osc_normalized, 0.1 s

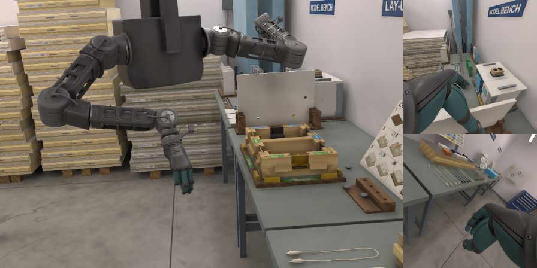R 485 -168 124, 0 0 -100, 99 -16 0, 20, tips 15 29 124, 23 65 126, 6 64 125, -10 40 66. L -152 746 413, 27 45 -85, 92 -39 8, 96, tips 15 13 123, 21 -106 124, 4 -106 125, -13 -106 122. Base. Camera 1534 -658 657, -84 45 -30, 49 87 -6

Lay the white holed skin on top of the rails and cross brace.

[0.000, 0.000, 0.000, 0.000, 0.000, 0.000, 0.59, 0.000, 0.000, 0.000, 0.000, 0.000, 0.000, 0.000, 0.000, 0.000, 0.000, 0.000, 0.000, -0.028, -0.015, 0.014, 0.028, 0.010, -0.028, -1.00, 0.000, 0.000, 0.000, 0.000, 0.000, 0.000, 0.000, 0.000, 0.000, 0.000, 0.000, 0.000, 0.000, 0.000, 0.000]
